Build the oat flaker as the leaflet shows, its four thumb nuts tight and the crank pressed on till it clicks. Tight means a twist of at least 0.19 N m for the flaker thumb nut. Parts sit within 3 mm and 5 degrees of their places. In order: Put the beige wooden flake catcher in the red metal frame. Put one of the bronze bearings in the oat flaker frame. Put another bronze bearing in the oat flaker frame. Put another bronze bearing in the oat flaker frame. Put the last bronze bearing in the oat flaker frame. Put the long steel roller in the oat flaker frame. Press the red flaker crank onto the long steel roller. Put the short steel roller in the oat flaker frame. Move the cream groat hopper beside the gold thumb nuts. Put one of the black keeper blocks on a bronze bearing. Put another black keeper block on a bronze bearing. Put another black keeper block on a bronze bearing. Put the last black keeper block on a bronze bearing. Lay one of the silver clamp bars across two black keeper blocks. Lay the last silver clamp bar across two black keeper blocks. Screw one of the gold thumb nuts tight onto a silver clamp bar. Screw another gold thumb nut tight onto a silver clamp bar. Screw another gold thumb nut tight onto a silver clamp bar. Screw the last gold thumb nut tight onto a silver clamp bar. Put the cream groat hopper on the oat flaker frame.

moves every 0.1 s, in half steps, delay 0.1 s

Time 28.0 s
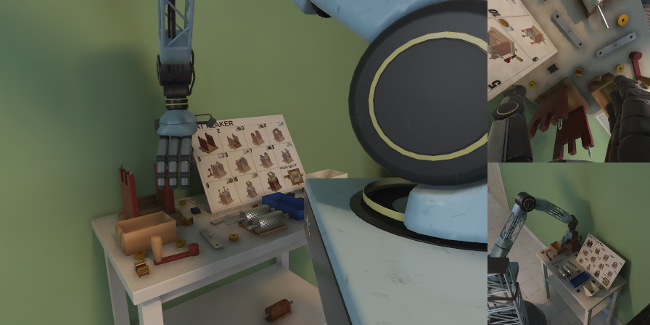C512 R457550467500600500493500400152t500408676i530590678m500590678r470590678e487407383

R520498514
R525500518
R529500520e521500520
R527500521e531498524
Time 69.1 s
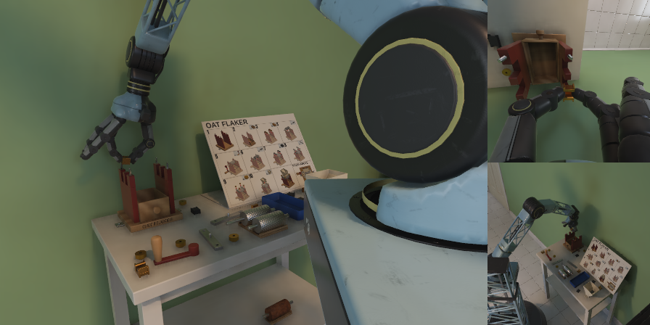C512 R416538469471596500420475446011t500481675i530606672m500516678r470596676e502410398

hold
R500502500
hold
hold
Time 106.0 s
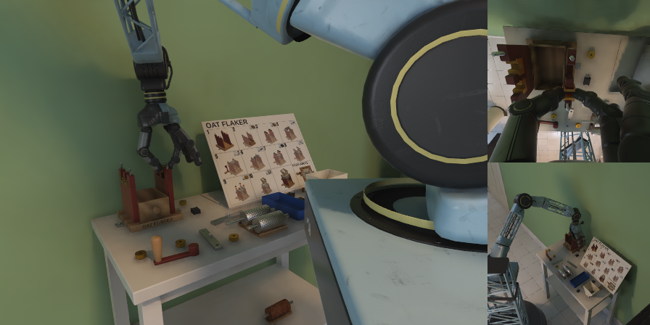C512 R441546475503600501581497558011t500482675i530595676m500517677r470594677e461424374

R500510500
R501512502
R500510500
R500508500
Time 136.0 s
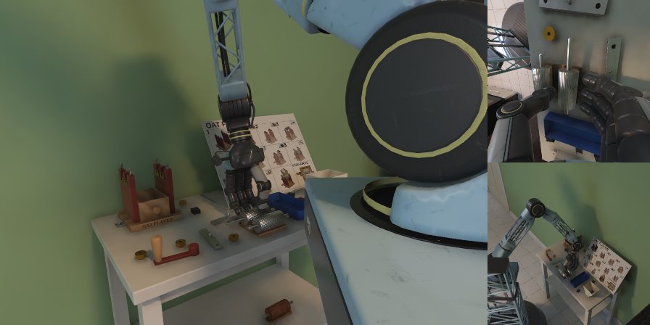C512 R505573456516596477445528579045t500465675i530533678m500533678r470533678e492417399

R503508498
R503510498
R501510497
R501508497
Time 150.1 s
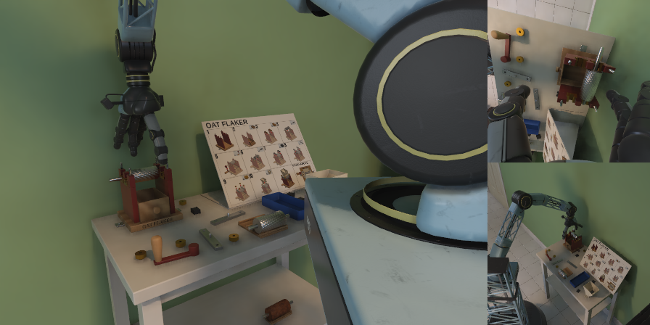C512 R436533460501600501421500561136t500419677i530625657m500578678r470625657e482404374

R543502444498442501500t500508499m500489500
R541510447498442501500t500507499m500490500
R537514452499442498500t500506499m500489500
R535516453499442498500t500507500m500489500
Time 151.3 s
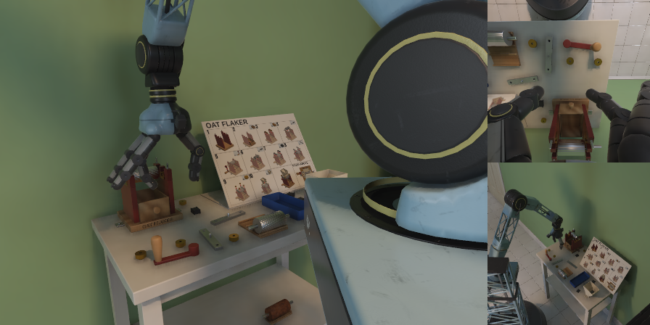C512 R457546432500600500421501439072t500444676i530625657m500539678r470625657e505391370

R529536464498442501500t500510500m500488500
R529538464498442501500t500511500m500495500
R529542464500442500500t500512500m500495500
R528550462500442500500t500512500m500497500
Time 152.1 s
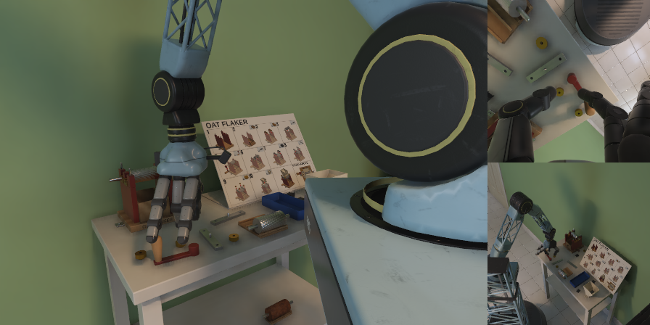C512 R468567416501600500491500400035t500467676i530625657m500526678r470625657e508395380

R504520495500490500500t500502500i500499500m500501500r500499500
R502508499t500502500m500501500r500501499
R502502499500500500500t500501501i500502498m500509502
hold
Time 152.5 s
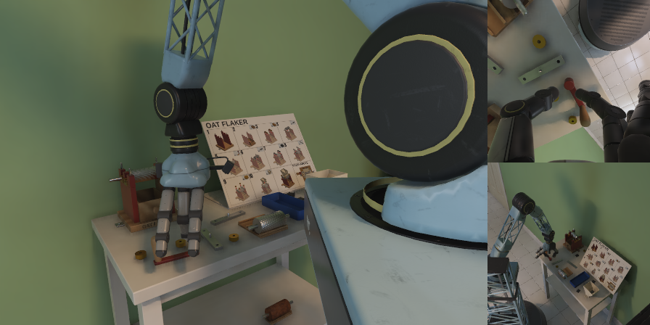C512 R469569416501600500496500400031t500470675i530624657m500524677r470625657e507396382

Rm500503501
hold
hold
R499516498
R499532498
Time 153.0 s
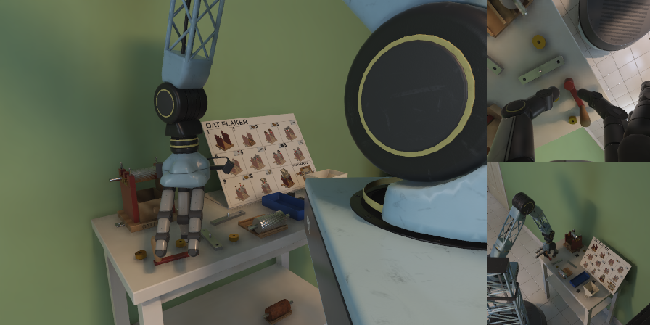C512 R469571415501600500496500400032t500471675i530625657m500526678r470625657e506397383

R499536498
R501532497
R499524498501500502500
R500518500t500501500m500499500
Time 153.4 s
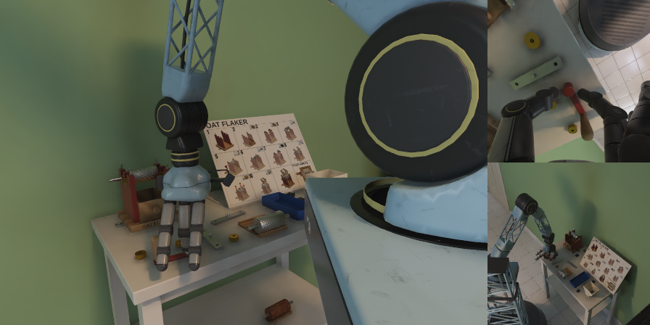C512 R469578415501600500496500400032t500471675i530625657m500526678r470625657e501401387

R500508500t500504500m500495500
R500504500
Rt500504500m500495500
Rt500504500m500495500
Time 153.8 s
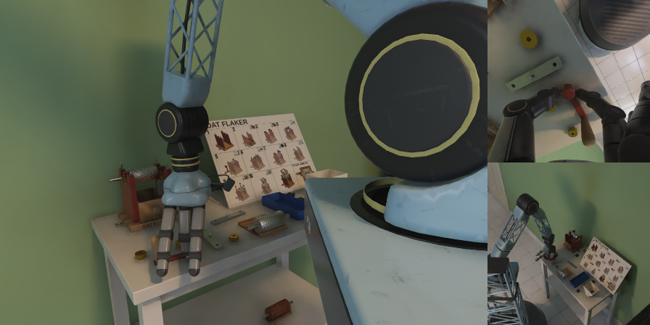C512 R469579415500600500496500400024t500475675i530625657m500522678r470625657e501402387

Rt500504500m500495500
Rt500504500m500495500
Rt500503499i500499501m500493498r500499501
Rt500512496i500493506m500481492r500494505
Rt500519491m500469484r500493506
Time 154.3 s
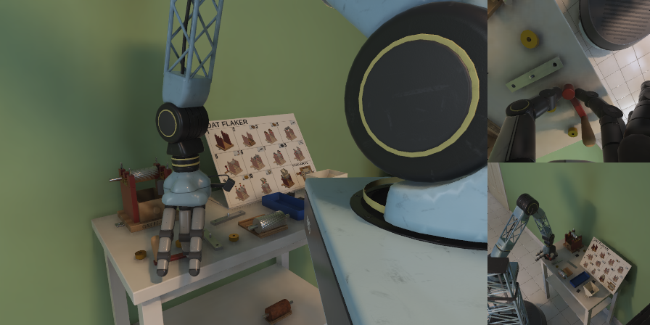C512 R469579415500600500496500400018t500477676i530623658m500518678r470623658e501402387

Rt500521491i500492506m500468483r500492506
Rt500522491i500492506m500467484r500492506
Rt500521492i500492506r500492506
R500498500i500492505r500492505
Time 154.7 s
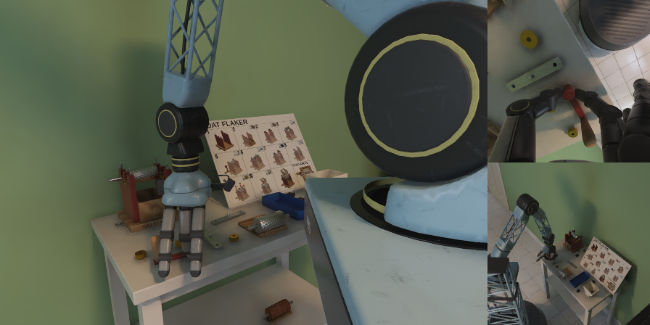C512 R469579415500600500496500400016t500479675i530615665m500518677r470615665e501402387

R500494500i500492505m500467483r500492505
R500486500i500492505r500492505
R500474500i500492505r500492505
R500464500i500492505r500492505e515476475
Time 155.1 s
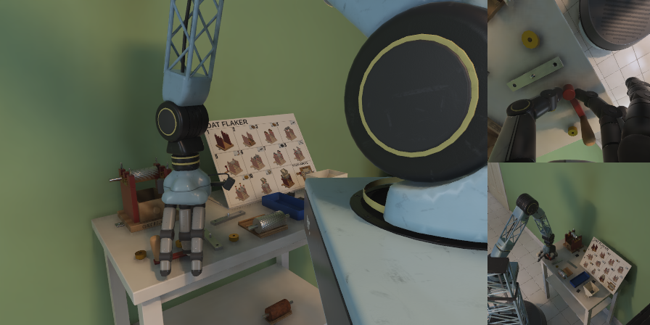C512 R469576416500600500496500400016t500479675i530604672m500518678r470604672e503400386

R501462497i500493503m500466483r500492504e517476474
R499468498
R501480502
R500490500i500497501r500497501
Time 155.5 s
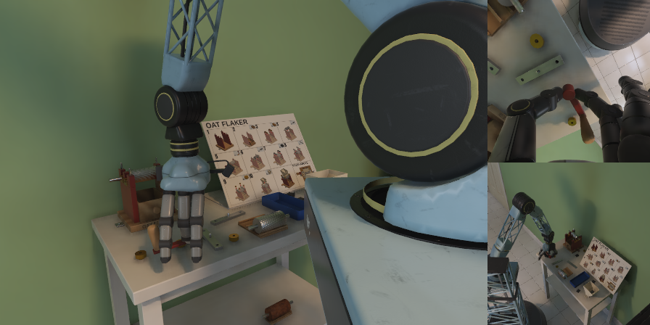C512 R469570415500600501496501400016t500479675i530597675m500518678r470597676e506396381

hold
R500498500
hold
hold
hold
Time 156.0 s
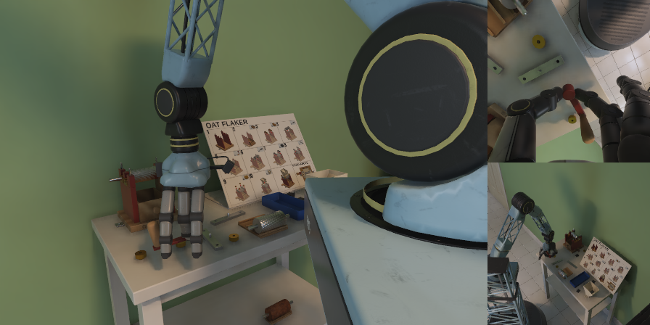C512 R469569415500600500496500400016t500479675i530594676m500518678r470594676e506396381

R485480507499496494500
R466462513496490486500
R437458524496484474500e457516495
R416464535496480463500
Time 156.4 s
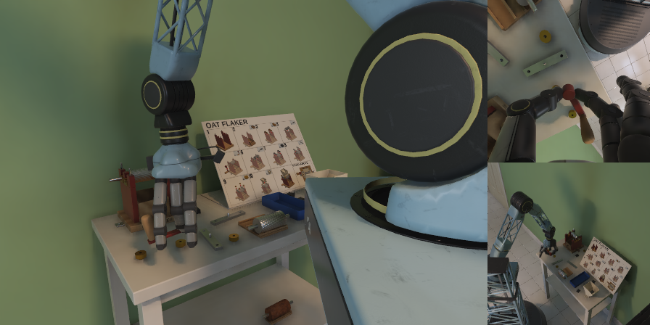C512 R462563418511599499503498400016t500479675i530594676m500518678r470594676e502396379

R408474537500480458500
R415482533506482456500
R420486530512482453500
R418490531518484452500
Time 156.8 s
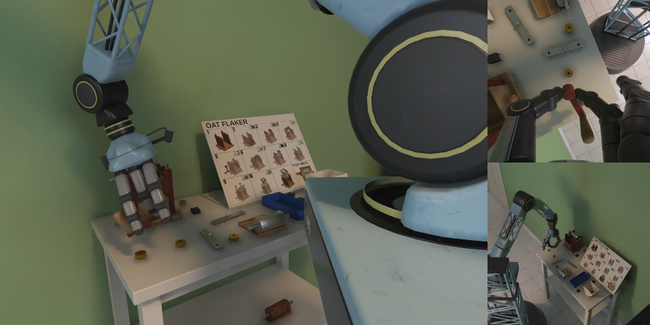C512 R442557427546589506518498402015t500479675i530594676m500518678r470594676e480409379

R416494532522484452500
R421494531528486453500
R424496529531488455500
R426498528535490460500
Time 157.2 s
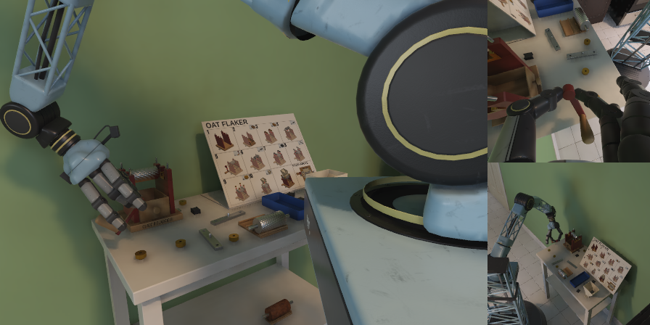C512 R428555433568569524527507404015t500479675i530594676m500518678r470594676e455430374

R430498531537492464500
R433498531538492466500
R434500530536492471500
R437500531537494476500
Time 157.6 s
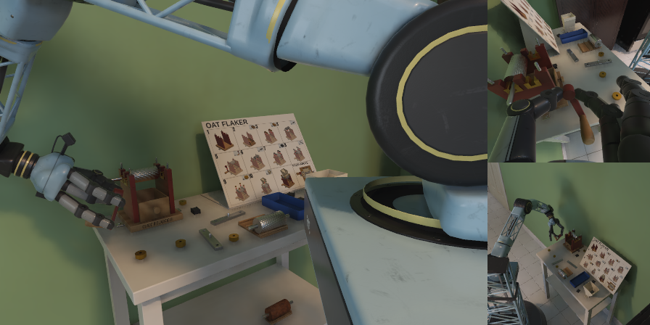C512 R413554441580543542535523409015t500479675i530594676m500518678r470594676e438455366

R441498533536494478500
R445500536531494481500
R450498537528496485500
R454498540528496488500
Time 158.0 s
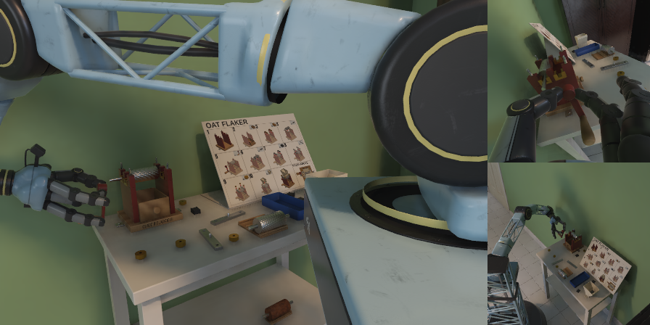C512 R400553449584519551541540418015t500479675i530594676m500518678r470594676e430480364

R464500538523494488500
R489500537518496491500
R509498534513496494500
R509498523
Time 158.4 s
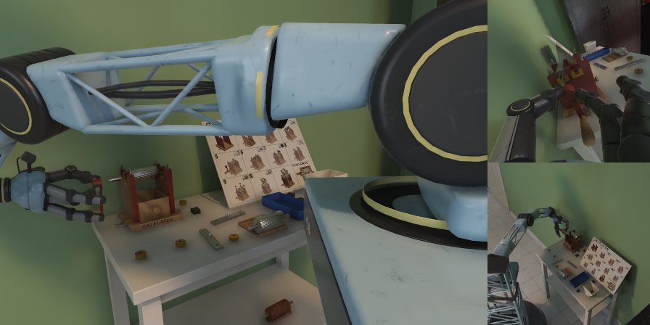C512 R397552456584510554544546423015t500479675i530594676m500518678r470594676e430495367

R503500510503498498500
hold
hold
hold
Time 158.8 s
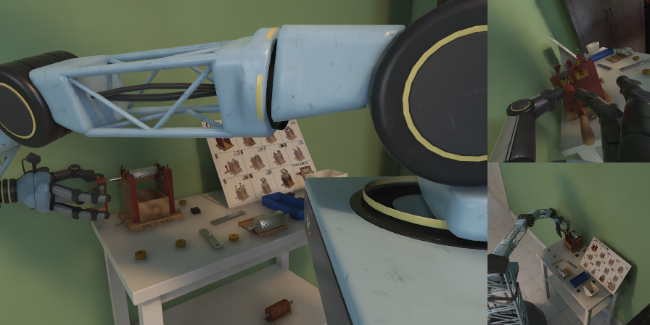C512 R398552457583508555545547424015t500479675i530594676m500518678r470594676e430495367

hold
hold
R504500507502502496500
R507500512505506492500
R506502510
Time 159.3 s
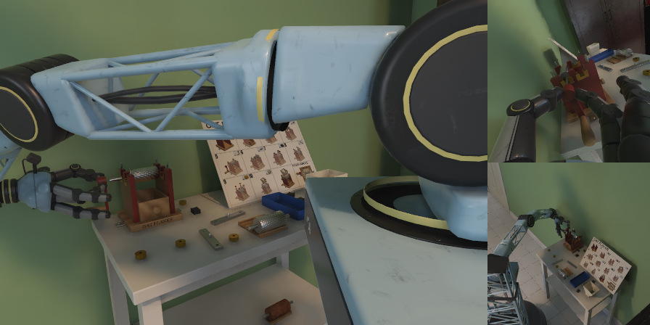C512 R399553459585504553545547424015t500479675i530594676m500518678r470594676e430500368

R504500502502502496500
hold
R500500500
hold
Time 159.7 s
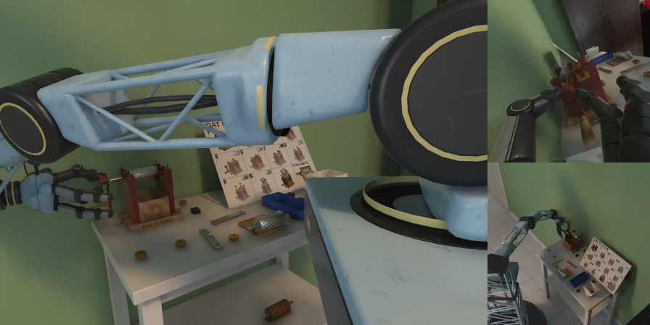C512 R399552459585503553545547424015t500479675i530594676m500518678r470594676e430502369

hold
hold
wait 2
R503498501
R505498504
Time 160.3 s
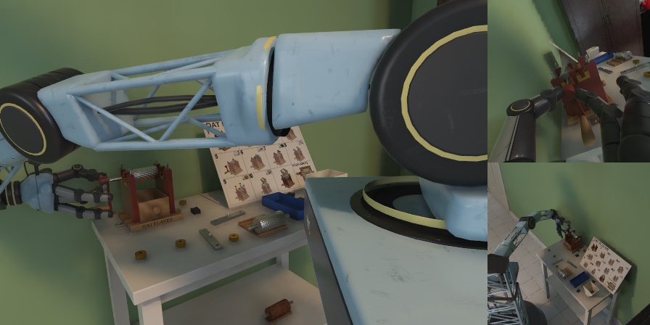C512 R399552459585503553545547424015t500479675i530594676m500518678r470594676e430501369

R505498504
R508500505
R508500505
R509500506
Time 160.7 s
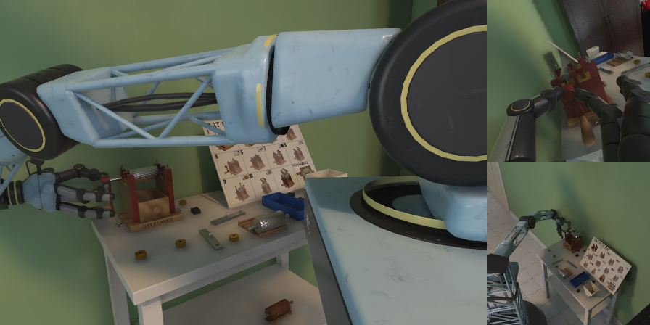C512 R400552460585503553545547424015t500479675i530594676m500518678r470594676e430500369

R511500507
R512500509
R500500500
hold
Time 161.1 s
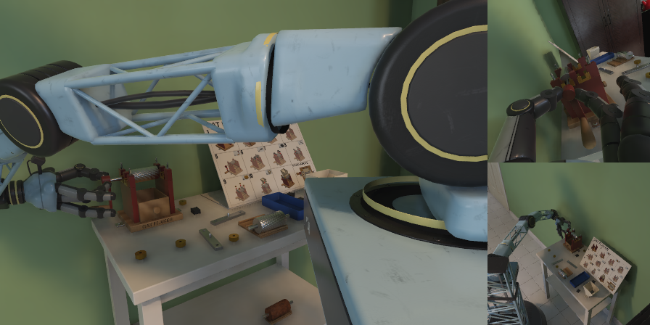C512 R400552460585503553545547424015t500479675i530594676m500518678r470594676e430500369

hold
hold
hold
R501500502
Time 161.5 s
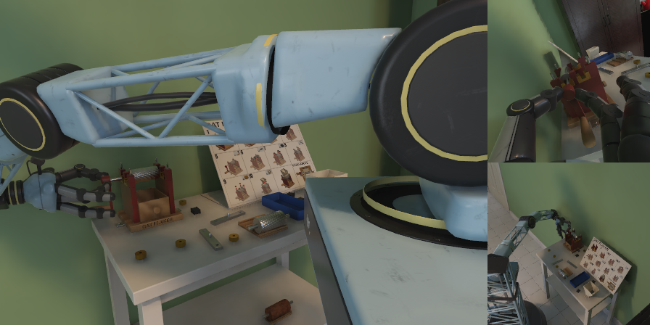C512 R400552460585503552545547424015t500479675i530594676m500518678r470594676e430500369

hold
R504500502
hold
hold
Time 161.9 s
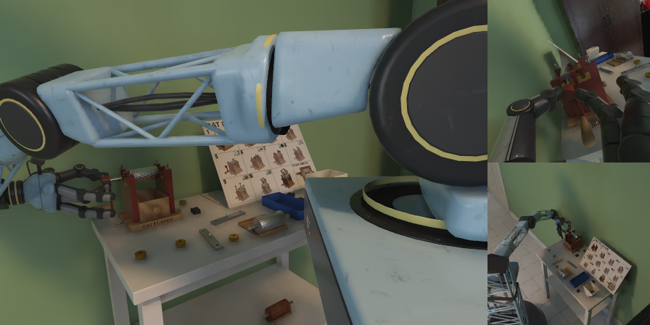C512 R400552460585503553545547424015t500479675i530594676m500518678r470594676e430500369

hold
hold
R501500502
hold
R500498500
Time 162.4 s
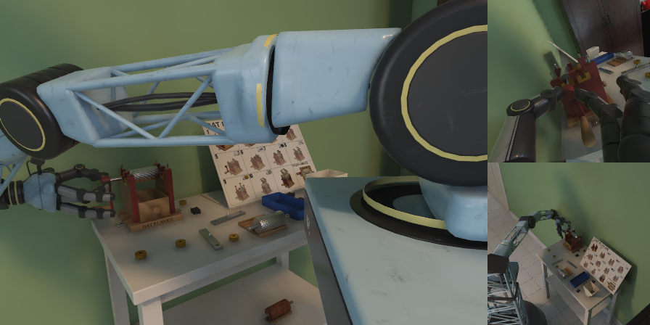C512 R400552460585503553545547424015t500479675i530594676m500518678r470594676e430500369

R500496500
hold
R503500501
R504500502
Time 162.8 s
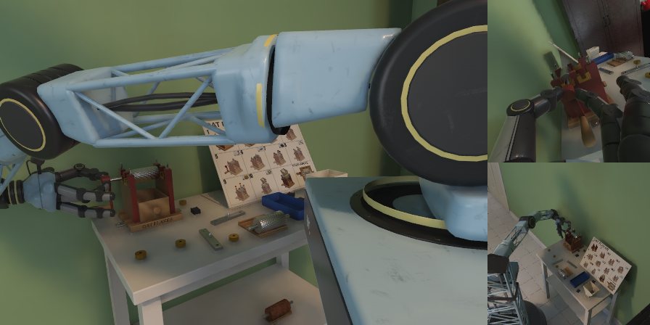C512 R400552460585503553545547424015t500479675i530594676m500518678r470594676e430500369

hold
R504500502
R504500500
R502500496
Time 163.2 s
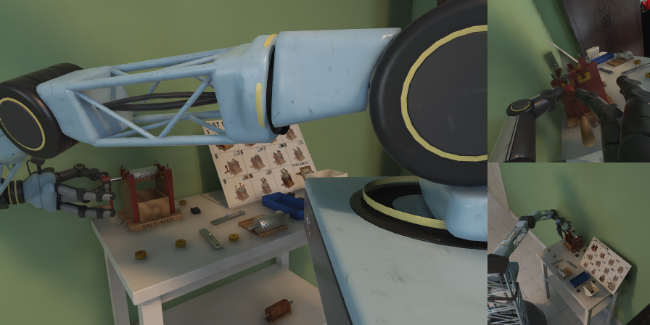C512 R400552460585503553545547424015t500479675i530594676m500518678r470594676e430500369

R502502499
R500502500
R499502498
R500502500
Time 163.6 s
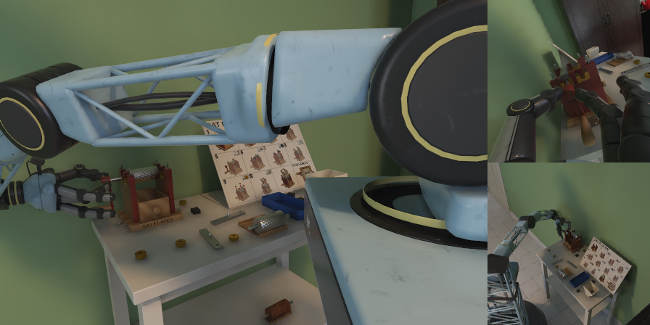C512 R400553459585503552545547424015t500479675i530594676m500518678r470594676e430500369

R504500502
hold
R504498502
hold
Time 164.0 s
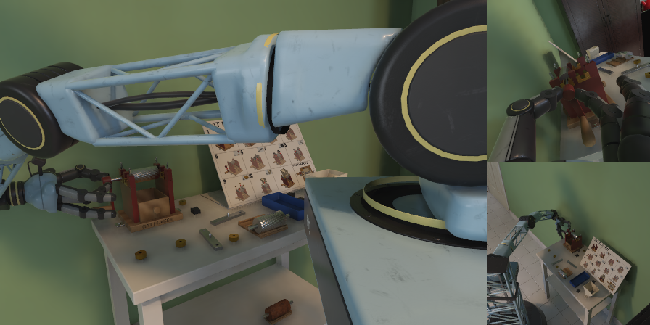C512 R401553460585503553545547424015t500479675i530594676m500518678r470594676e430500369

R504500502
R507500503
R507500503
R504500502
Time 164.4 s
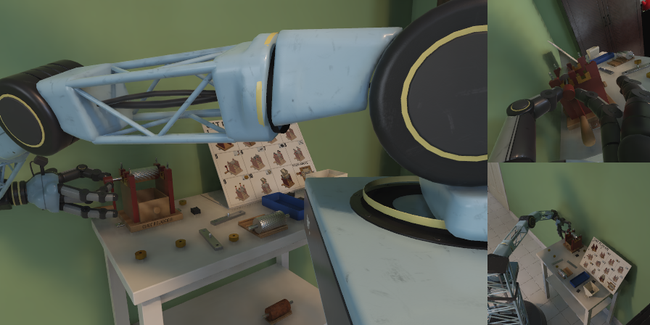C512 R402553461585503553545547424015t500479675i530594676m500518678r470594676e430499369

R504500502500498500500
R504498502
R504498502
R505500504502500499500
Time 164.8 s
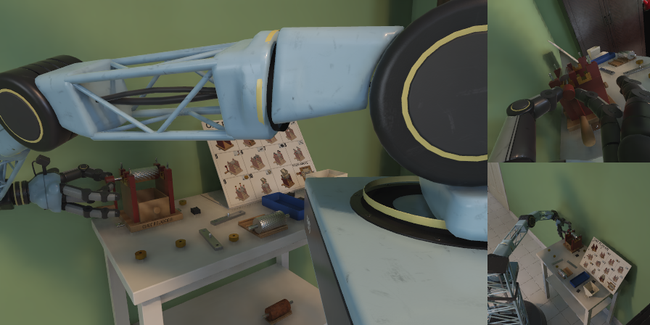C512 R402553461585503553546547425015t500479675i530594676m500518678r470594676e430497369

R507500503
R505500501
R504498502
R504498502
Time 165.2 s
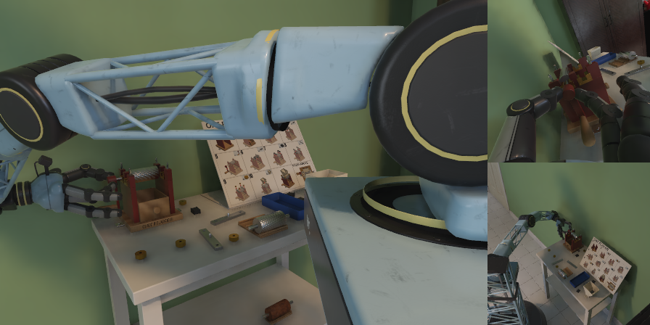C512 R404553462585502553546547425015t500479675i530594676m500518678r470594676e430497369

R505500504501500497500
R505500504
R507500503500500500500
R507498503
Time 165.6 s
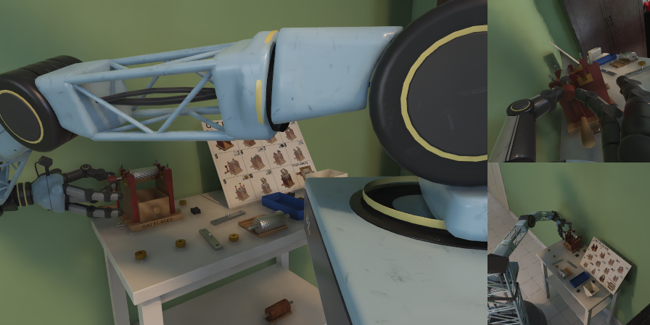C512 R404553462584501554547547425015t500479675i530594676m500518677r470594676e430497369

R507498503
hold
R505500504
hold
R502498499
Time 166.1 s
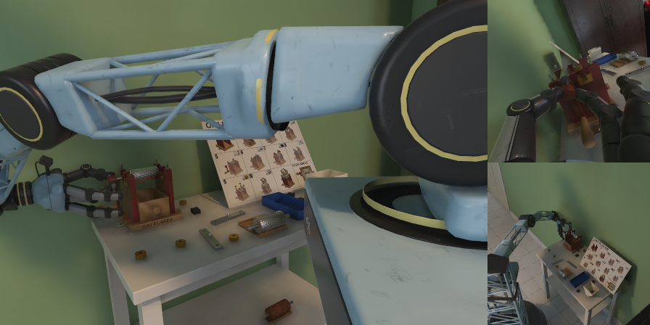C512 R404553462584501553547547425015t500479675i530594676m500518677r470594676e430497369

hold
hold
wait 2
R500498500
R499498498
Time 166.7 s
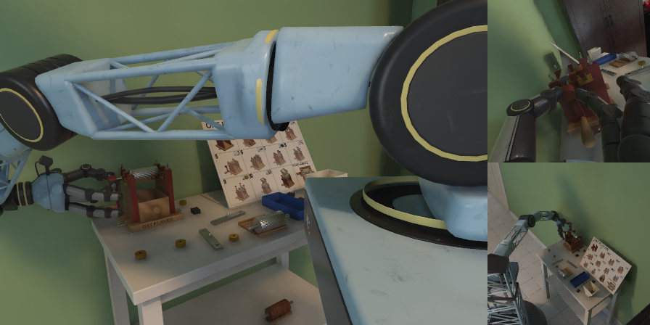C512 R404553462585501553547547425015t500479675i530594676m500518678r470594676e430497369

hold
Rt500515494m500474488
R499500498t500505498m500491497
R496500498t500499500m500500501
Rm500501500
hold
